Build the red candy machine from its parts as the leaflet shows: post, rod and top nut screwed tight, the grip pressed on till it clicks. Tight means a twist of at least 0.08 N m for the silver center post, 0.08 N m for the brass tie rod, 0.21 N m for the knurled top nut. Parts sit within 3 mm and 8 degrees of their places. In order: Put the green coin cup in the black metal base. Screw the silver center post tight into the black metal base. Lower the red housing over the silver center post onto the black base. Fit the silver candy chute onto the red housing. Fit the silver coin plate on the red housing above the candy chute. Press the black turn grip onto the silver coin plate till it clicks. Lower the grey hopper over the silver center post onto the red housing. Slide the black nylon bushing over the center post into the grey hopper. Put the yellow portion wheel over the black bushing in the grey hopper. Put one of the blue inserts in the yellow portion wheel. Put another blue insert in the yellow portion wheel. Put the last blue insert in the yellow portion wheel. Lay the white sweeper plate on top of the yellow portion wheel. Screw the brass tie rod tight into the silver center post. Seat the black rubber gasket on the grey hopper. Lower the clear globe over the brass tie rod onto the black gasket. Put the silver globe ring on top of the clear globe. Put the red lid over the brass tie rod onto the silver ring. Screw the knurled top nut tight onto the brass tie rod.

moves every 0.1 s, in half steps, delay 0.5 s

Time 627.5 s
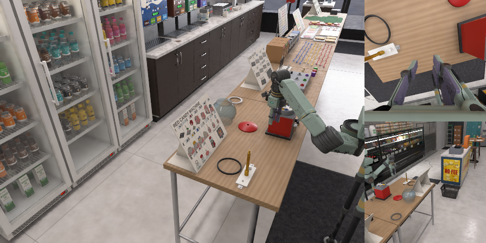C532 R608695547501600501578499563036e650676479

R426506421499506503500e497502503
R429508424e490502509
R436514432
R452520448
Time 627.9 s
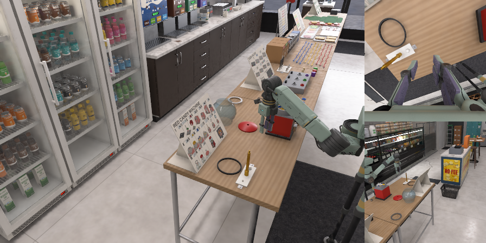C532 R593696529501600500586499551036e652677476

R469520470
R486516488
R495510497
hold
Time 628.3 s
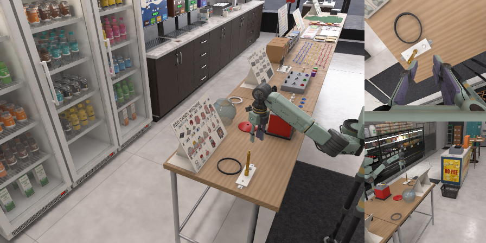C532 R580697514501600500587499549036e651677477

hold
hold
hold
hold
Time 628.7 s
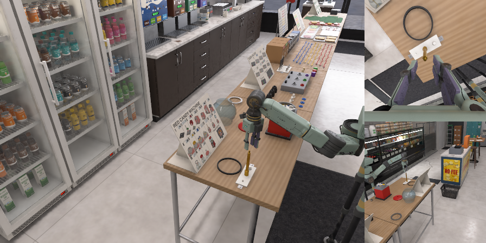C532 R575701508500600500587500548036e650679477

R501512502
R501528502
R500552500502500499500
R500570500
R498582501
